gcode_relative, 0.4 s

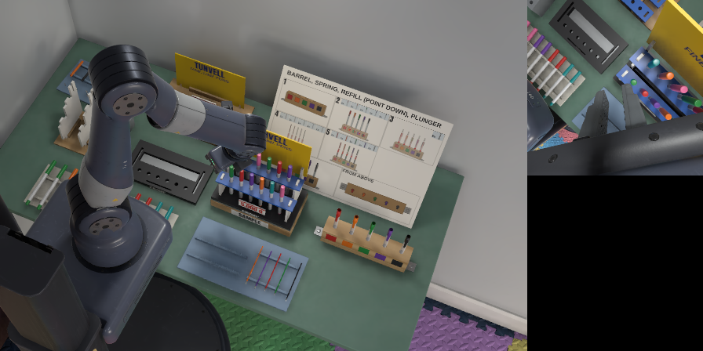R 315 -155 237, 19 33 -93, 87 -49 0, 20. Base. Camera -488 -543 1689, 48 17 -86, 41 -91 4

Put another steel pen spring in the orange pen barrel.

G91 G1 X30.7 Y101.8 Z-12.5 A0.8 B-0.4 C18.1 S20.0
